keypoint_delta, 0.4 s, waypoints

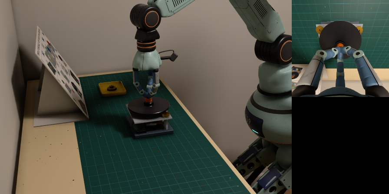R -8 496 1184, 0 100 1, -29 1 -96, 0, tips 0 -7 147, 6 3 147, -5 3 147. Base. Camera 621, -1 40 92, 100 3 0

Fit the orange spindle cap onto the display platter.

R500498500508500525492500474t500484500i514508500m486508500 B500500500
